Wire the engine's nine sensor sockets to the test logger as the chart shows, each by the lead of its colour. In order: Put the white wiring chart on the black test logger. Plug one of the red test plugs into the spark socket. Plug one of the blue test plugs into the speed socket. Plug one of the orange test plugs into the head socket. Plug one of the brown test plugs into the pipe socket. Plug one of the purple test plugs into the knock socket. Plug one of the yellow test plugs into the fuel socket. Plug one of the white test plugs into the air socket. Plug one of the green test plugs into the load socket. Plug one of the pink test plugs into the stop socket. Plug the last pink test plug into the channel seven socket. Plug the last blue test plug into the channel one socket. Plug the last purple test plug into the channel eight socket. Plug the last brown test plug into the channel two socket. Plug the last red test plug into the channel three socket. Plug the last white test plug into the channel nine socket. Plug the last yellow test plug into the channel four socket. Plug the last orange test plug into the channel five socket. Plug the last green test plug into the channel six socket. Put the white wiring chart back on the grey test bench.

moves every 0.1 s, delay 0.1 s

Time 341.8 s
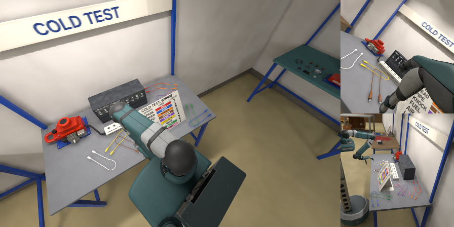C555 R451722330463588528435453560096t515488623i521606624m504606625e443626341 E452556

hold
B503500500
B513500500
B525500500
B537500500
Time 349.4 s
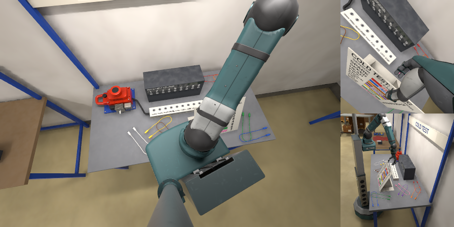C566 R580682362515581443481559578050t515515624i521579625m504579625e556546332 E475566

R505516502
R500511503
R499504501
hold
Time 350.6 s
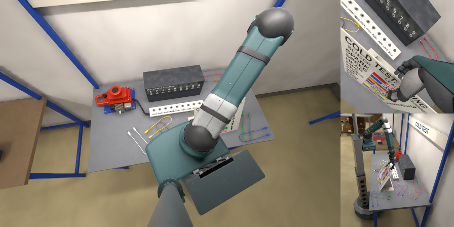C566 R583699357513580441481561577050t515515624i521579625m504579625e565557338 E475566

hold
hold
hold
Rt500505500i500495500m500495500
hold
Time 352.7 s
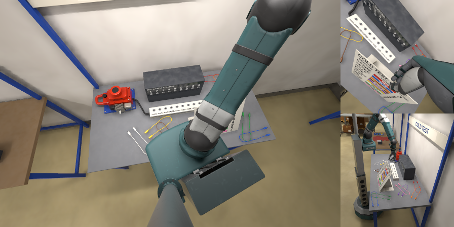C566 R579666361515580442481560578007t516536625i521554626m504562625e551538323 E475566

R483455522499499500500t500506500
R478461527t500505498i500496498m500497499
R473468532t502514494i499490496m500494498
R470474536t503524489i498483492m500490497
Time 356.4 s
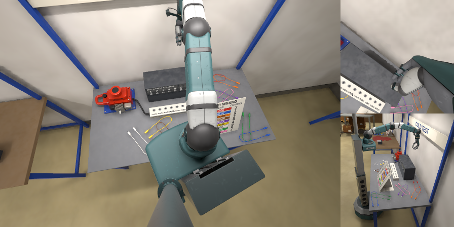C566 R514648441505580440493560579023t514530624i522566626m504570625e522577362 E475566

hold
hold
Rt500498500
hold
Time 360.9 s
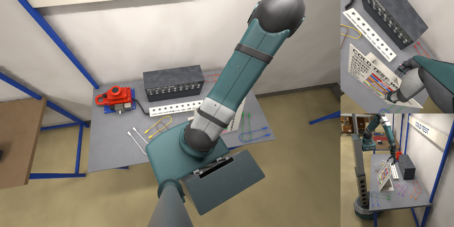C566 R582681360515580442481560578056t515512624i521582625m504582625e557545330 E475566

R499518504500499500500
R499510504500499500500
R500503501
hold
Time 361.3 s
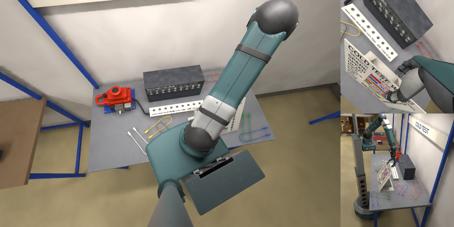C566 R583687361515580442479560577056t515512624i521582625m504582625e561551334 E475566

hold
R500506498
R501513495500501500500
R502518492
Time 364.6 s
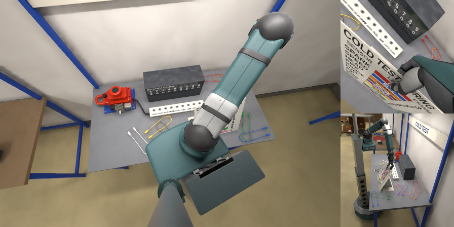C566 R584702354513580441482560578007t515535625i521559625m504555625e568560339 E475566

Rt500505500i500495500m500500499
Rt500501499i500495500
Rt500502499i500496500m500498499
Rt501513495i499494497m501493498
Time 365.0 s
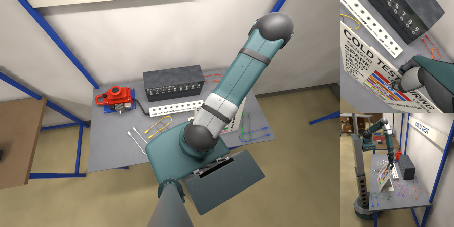C566 R584702354513580441482560578001t515538625i521554626m504554625e568560339 E475566

Rt503525490i499487493m501490496
Rt504533484i499483490m501488494
Rt504531485
hold
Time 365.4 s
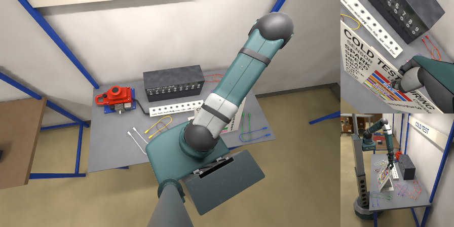C566 R584703354513580441482560578000t515540624i520552624m504552625e568560339 E475566

R500500500500501500500
hold
hold
R500498500
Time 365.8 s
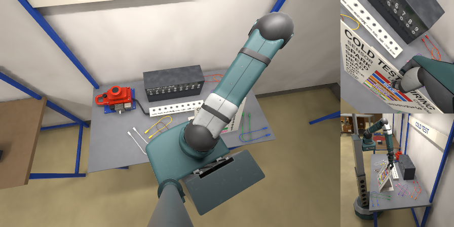C566 R584703354513580441482560578000t514540624i517552624m503552625e568560339 E475566

R500496500
R499493500
R499490500
R500488500
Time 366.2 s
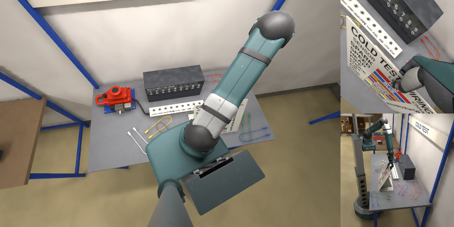C566 R584701354513580441482560578000t514540624i517553624m503552625e567559338 E475566

R500487501
R500487500
R500488500
R500489500
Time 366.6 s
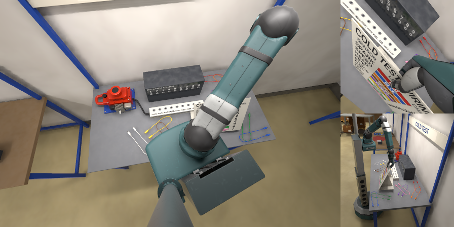C566 R584696354513580441482560578000t515540624i517553624m503551625e565555336 E475566

R500491501t503530486i502482492
R500495500
hold
R500499500
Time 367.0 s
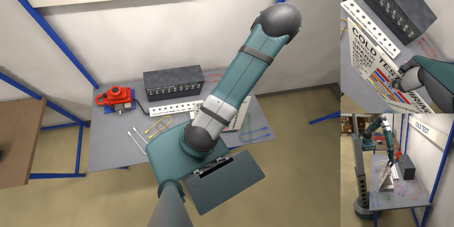C566 R584693354513580441482560578000t516540624i522553625m503552625e564553334 E475566

Rt501530485i497485492
R500498500
R499491500
R499481501i501482491
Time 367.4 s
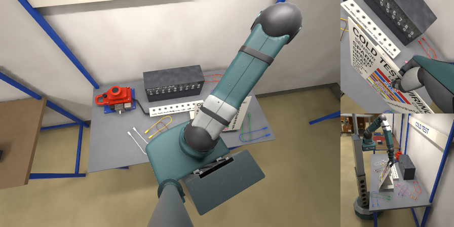C566 R584692354513580441482560578000t515541624i517553624m503552625e564553334 E475566

R497470504500499500500
R494462506
R492457509i498483492
R491456511499499500500i497485493
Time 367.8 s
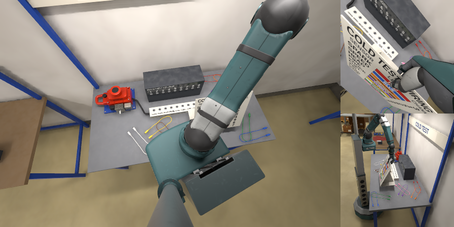C566 R582679356514580441482560578000t516540624i523552624m503552626e559545329 E475566

R491456512
R490456513499499500500
R488458515500498500500i500482492
R485460518499498500500
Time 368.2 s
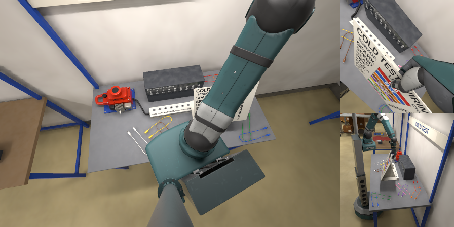C566 R578660362515580442480560577000t515541624i518554625m503551625e549536320 E475566

R481465522499498500500
R478470526499498500500
R476475530499498500500t501530485i498484492
R474480532500498500500
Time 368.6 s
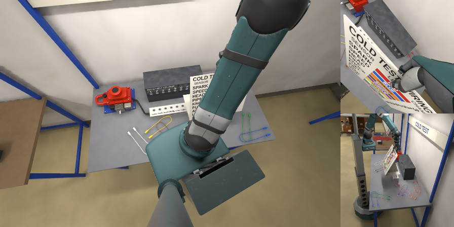C566 R569645372517580442478560577000t516540624i522553625m503552625e542533316 E475566

R472485533
R471488534500499500500t500530485i496486493
R471491535
R471494535
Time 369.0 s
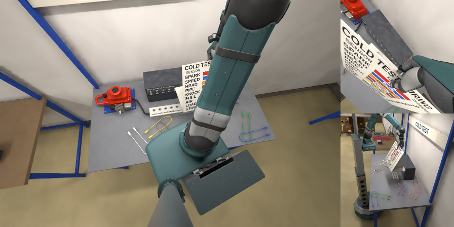C566 R557639386518580443476560576000t515540624i524552624m503553626e538534321 E475566

R471496535
R470498535500501500500
R470499535
R470499535500502500500
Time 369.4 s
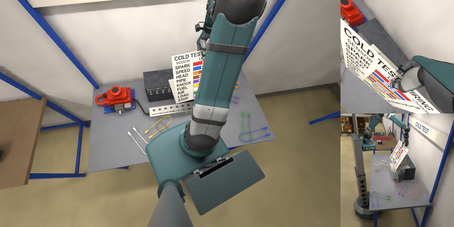C566 R544638401518580442476560576000t515540624i524552624m503552626e534539330 E475566

R471500535500502500500
R471500535500502500500
R471500535500503500500
R470500535500503500500t501530485i496485493m502487493
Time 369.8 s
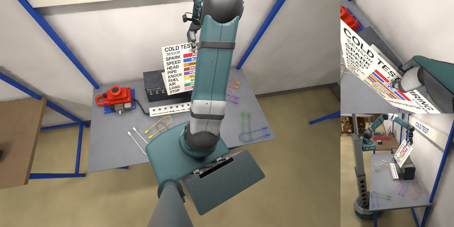C566 R532638417516579441478561576000t515540624i524552624m503552626e530547341 E475566

R470501535500503500500
R472503534501504500500
R476511530501504500500
R481518523500503500500
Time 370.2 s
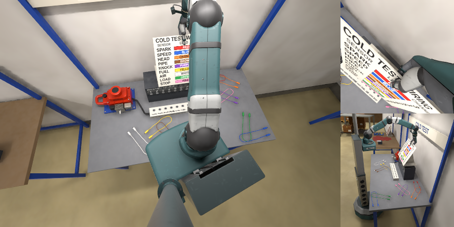C566 R519639431513580441483560578000t515540624i522552624m509552626e525560352 E475566

R489520513
R497518504t502530485m496487492
R500512501
R500507502
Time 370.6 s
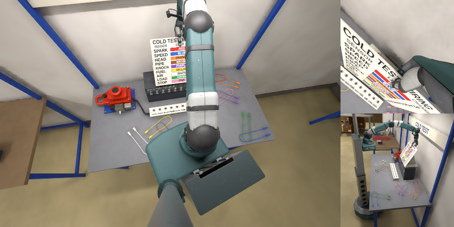C566 R515647436512579440484561578000t515540624i522552625m508552625e522570358 E475566

R499505505
R499504506
R499503505t503530485m497486493
R499503504
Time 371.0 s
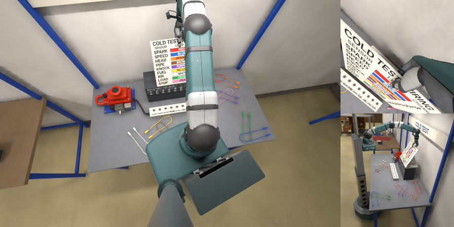C566 R515649438512580441484561578000t515540624i522552625m508552625e522573360 E475566

R500502504
R500502503
hold
hold
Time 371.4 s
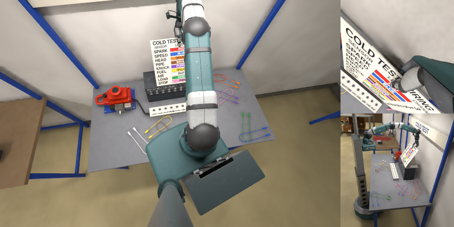C566 R514650440512580441484561578000t515540624i522552624m507552625e522576362 E475566

R500500501t504531485
hold
R500500500
hold
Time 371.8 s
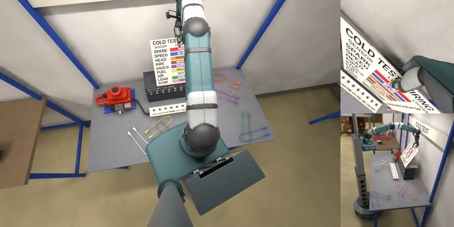C566 R514650440512580441484561578000t515540624i522552624m507552625e522577362 E475566

R500499500
hold
hold
hold
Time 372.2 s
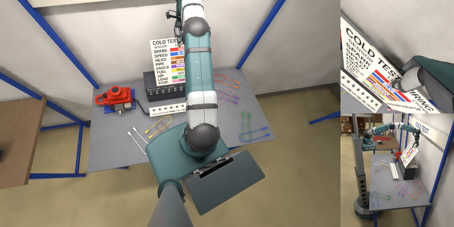C566 R514650440512580441484561578000t515540624i522552625m507552625e522577362 E475566

Rt505529486i498486493m498486492
R500500500t502515494i499493497m498493496
Rt500499500i501500500m501500500
Rt500498500i501502500m503502500
Rt500496500i500504500m502504500
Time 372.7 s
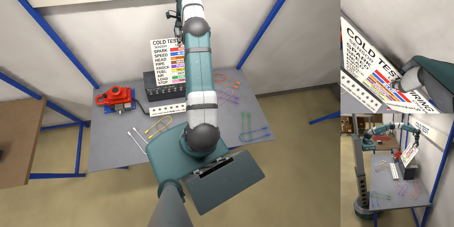C566 R514650440512580441484561578000t515539625i522553625m505552626e522577362 E475566

Rt500490499i500513500m501509500
Rt500476499i499523500m500520500
Rt500476500i499522501m499522500
Rt500483500i499517501m498516500
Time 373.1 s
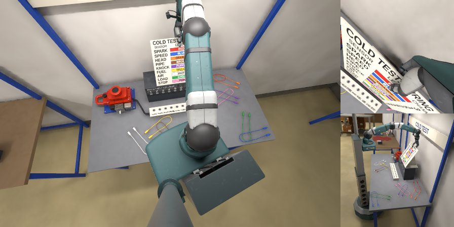C566 R514650440512580441484561578020t515528624i522565625m508562626e522577362 E475566

Rt500493500m497511500
hold
hold
hold
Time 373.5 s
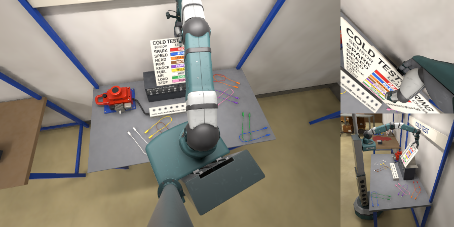C566 R514650440512579441484561578054t515512624i521581626m505581626e522577362 E475566

hold
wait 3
R500497501502500500500
R499493503506500500500
R499484504511500501500
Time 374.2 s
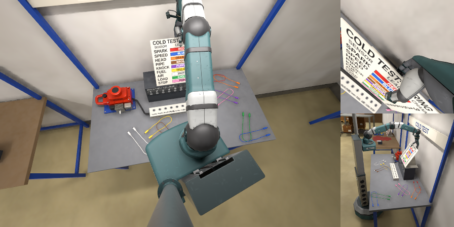C566 R514649441512581442484559579055t515511624i521582626m504582626e522576361 E475566

R499474505514499501500
R499462502517499501500
R500453497519500501500
R503454481518501501500
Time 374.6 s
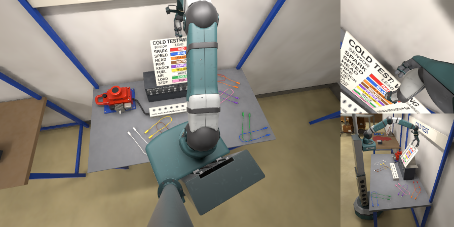C566 R514637443511592462483540590055t515511624i521582626m504582626e522561353 E475566

R506465461515501501500
R508477451511501501500
R508488452507501500500
R506496462504501500500
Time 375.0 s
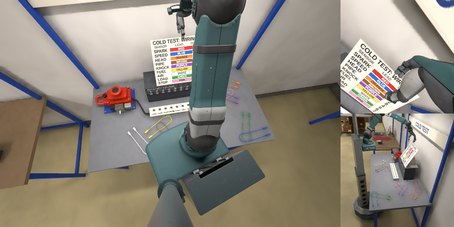C566 R516623428509598482484520597055t515511624i521582626m504582626e524538330 E475566

R505499473502501500500
R503500485
R502500494500500500500
hold
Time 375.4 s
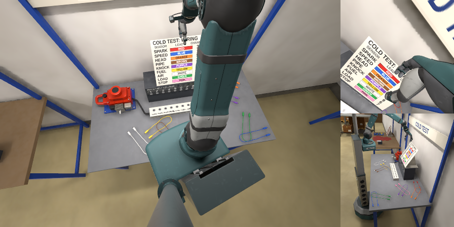C566 R518623418509599485485516598055t515511624i521582626m504582626e525531317 E475566

hold
R500500500
Rt500499500i500502500m500499499
Rt500494501i498508501m500486493
Rt500485501i496515500m500471478
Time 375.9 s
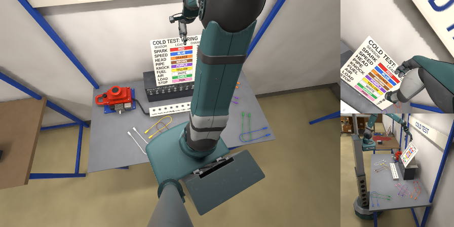C566 R518623418509598485484516597055t515511624i521582626m504581625e525531317 E475566

Rt500481499i495520498m501466461
Rt500483497i496515497m502476459
Rt500490498i498509498m502490471
Ri499503499m501499488
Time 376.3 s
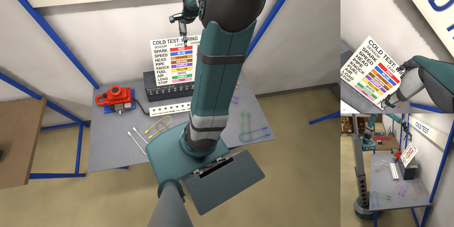C566 R518623418509598485484516597064t515495625i517600625m505548595e525531317 E475566

Rt500498500m500500495
Rt500502501i499499501
R502502499500502501500t500511501i499489501
R505504496500505502500t500511501i500489501
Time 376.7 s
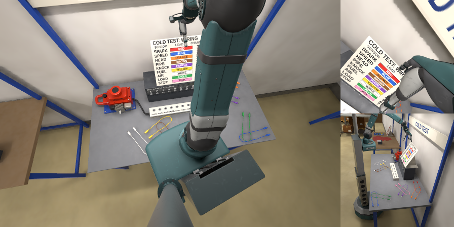C566 R518623418509598485484516597071t515488623i515605624m506544575e525531317 E475566

R509508492501509504500t500512500i500485495
R514512488502514506500t500510496i500486489
R518517484503518508500t500511489i501486483
R522521480504522509500t501512483i502489487
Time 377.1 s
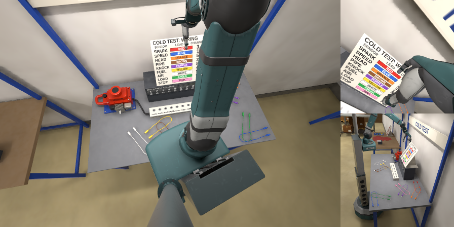C566 R521626415502599486497514599047t515503624i515586620m506544574e526530314 E475566

R524522479504524510500t501509486i502490493
R525523478504525511500t501512492i501490499
R525523478504525511500t501511497i500495500
R525523477505524511500t501510499i500495500
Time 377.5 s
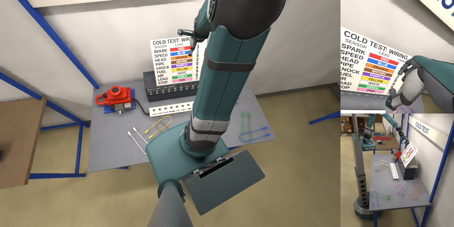C566 R530636406483598494529510595026t516517608i517572608m506544574e529529310 E475566

R525523477505524510500t499500499i500498499
R525523477505524511500t499503498i501493497m500500498
R522521479505522510500t500499500i500499500m500500501
R519518482504519508500t501502500i500500501m500500501
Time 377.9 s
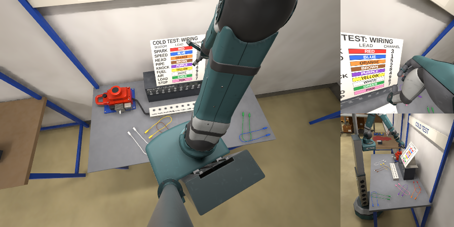C566 R539645397468594511560511579016t516524606i517567607m506543574e531528308 E475566

R515514486503514506500t501501500i500499501m500500501
R511510490502509504500t501507498i501492497m500500497
R506505495501505502500t500502499i500497499m500500499
R503502498t500500501i500502501m500500501
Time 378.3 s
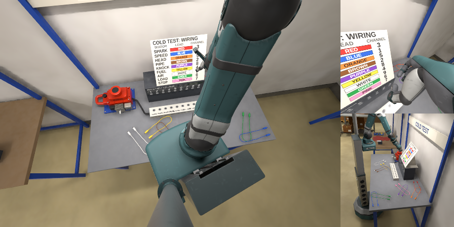C566 R545651392462590523574514565012t517527606i518564607m506543573e533529310 E475566

Ri499505502
Rt500499501
hold
B495500500
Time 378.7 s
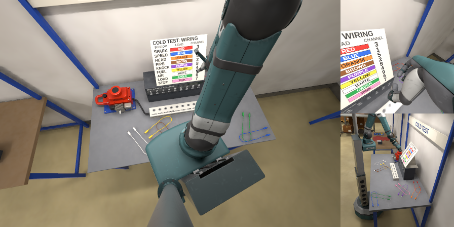C566 R545652391462589524575515564012t517527606i517566608m506543574e533529310 E475566

B483500500
B468500500
B455500499
B447500499
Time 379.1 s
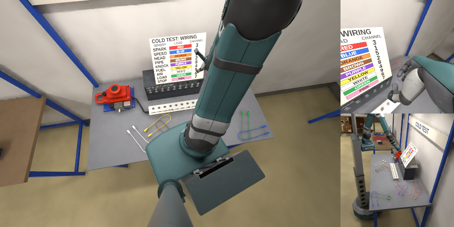C566 R546652390462589524575515564012t517528606i517566608m506543574e534529308 E475566

B446500499
B451500499
B462500499
B477500500
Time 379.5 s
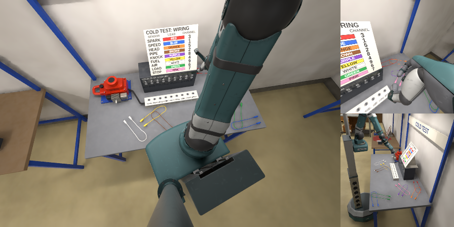C566 R545652391462589524575515564012t517527606i517566608m506543574e533529311 E475566

B492500501
B500500506
B501500514
B500500524
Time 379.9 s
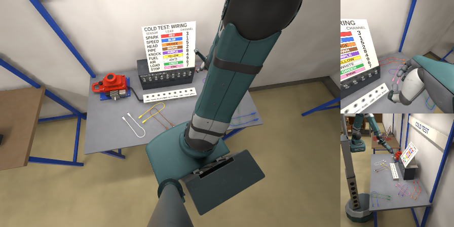C566 R545652391462589524575515564012t517527606i517566608m506543574e533529310 E475566

B500500532
R500499499 B500500539
B500500546
B500500553
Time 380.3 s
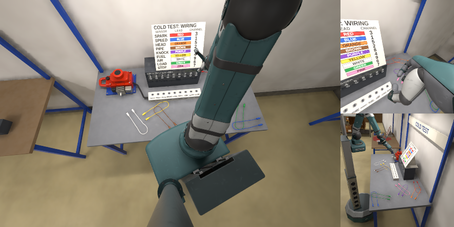C566 R545652391462589524575515564012t517527606i517566608m506543574e532529310 E475566

B500500560
R499499499 B500500566
B500500570
B500500575
